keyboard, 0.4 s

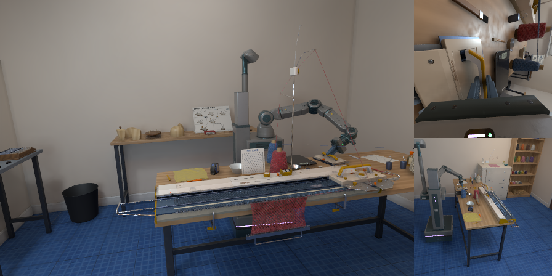R 821 479 1576, -77 60 -21, -58 -80 -16, 13. Base. Camera 528, -1 20 98, 100 4 0

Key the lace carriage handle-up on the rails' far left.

> d4 w2 k2 j6 z14
